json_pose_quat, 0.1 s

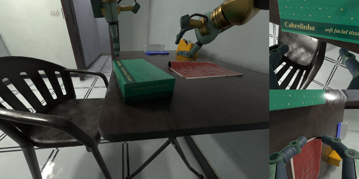R 416 162 111, 41 74 -53, 30 43 85, 18, tips 0 -15 96, 0 14 97. L 322 303 113, 27 24 -93, -54 -77 -35, 63, tips 0 37 96, 0 -37 97. Camera 109 59 143, 69 56 -46, 63 -77 0
{"right": {"position": [0.416, 0.162, 0.111], "rotation": [0.108, 0.242, 0.840, 0.474], "gripper": 0.018, "thumb": [0.000, -0.015, 0.096], "index": [0.000, 0.014, 0.097]}, "left": {"position": [0.322, 0.303, 0.113], "rotation": [0.158, -0.935, 0.304, -0.095], "gripper": 0.063, "thumb": [0.000, 0.037, 0.096], "index": [0.000, -0.037, 0.097]}}

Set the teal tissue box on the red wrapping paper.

{"right": {"position": [0.405, 0.175, 0.124], "thumb": [0.000, -0.015, 0.097]}, "left": {"position": [0.315, 0.321, 0.125], "rotation": [0.121, -0.941, 0.303, -0.087], "gripper": 0.064, "thumb": [0.000, 0.038, 0.096], "index": [0.000, -0.038, 0.097]}}
